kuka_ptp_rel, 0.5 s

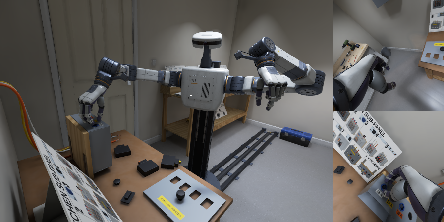R joints 99 32 -89 60 -107 68 -144, 757 -258 241, 0 -1 -100, 99 -10 0, 21, tips 15 29 124, 24 64 126, 6 65 126, -10 40 65, -21 39 60. L joints 113 64 -81 114 74 -105 73, 500 330 339, 0 0 -100, -87 -50 0, 26, tips 15 -19 125, 15 -75 125, 6 -43 74, -10 -40 66, -22 -39 59. Torso joints 636. Base. Camera 1197 251 497, -86 -39 -32, -43 90 4

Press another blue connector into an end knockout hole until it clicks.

R: GRIP(0.0)
R: SET_thumb({thumb_x 1.3, thumb_y 16.0, thumb_z -6.5})
R: SET_index({index_x -1.8, index_y -9.3, index_z -3.0})
R: SET_middle({middle_x -0.9, middle_y -8.4, middle_z -4.3})
R: SET_ring({ring_x 0.0, ring_y 0.2, ring_z -1.6})
R: SET_little({little_x -0.3, little_y -0.1, little_z -1.9})
L: GRIP(25.8)
